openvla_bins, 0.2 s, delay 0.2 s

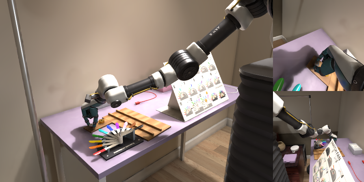R -206 148 1009, 1 94 34, -85 -17 50, 9, tips 15 28 124, 15 61 125, 7 44 74, -10 40 66, -21 39 59. Base. Camera 508, -1 -94 -34

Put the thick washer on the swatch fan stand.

143 117 113 125 132 123 0 128 127 128 128 128 128 128 128 126 128 129 127 128 129 127 128 128 128
